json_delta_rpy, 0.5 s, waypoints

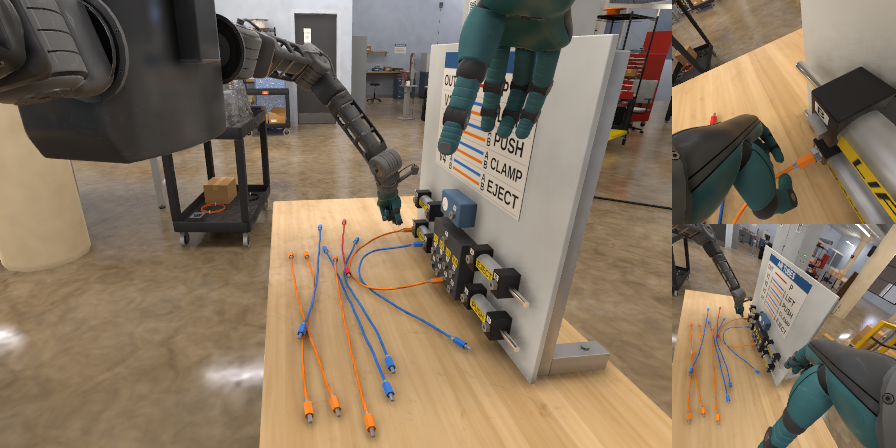R 512 -243 513, -17 7 -98, 39 92 0, 96, tips 15 -12 123, 21 106 124, 4 106 125, -13 107 122. L 389 576 72, 32 -24 -92, 31 -89 34, 9, tips 17 -30 106, 18 -64 108, 7 -43 70, -10 -40 63. Base. Camera 478 -629 575, -22 90 -38, 97 24 0

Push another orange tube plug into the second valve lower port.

{"right": {"position": {"x": 0.1, "y": 0.1, "z": -0.1}, "thumb": {"thumb_x": -0.1, "thumb_y": 0.1, "thumb_z": 0.0}}, "left": {"position": {"x": -46.8, "y": -38.7, "z": 18.1}, "rotation": {"roll": 3.6, "pitch": 0.6, "yaw": 17.1}, "thumb": {"thumb_x": 0.2, "thumb_y": -0.1, "thumb_z": 0.0}, "index": {"index_x": -0.2, "index_y": 0.3, "index_z": 0.0}, "middle": {"middle_x": -1.0, "middle_y": -0.1, "middle_z": 3.4}, "ring": {"ring_x": 0.0, "ring_y": -0.4, "ring_z": 2.3}}, "base": {"forward": 0.1, "left": 0.0, "turn_left": 0.0}}
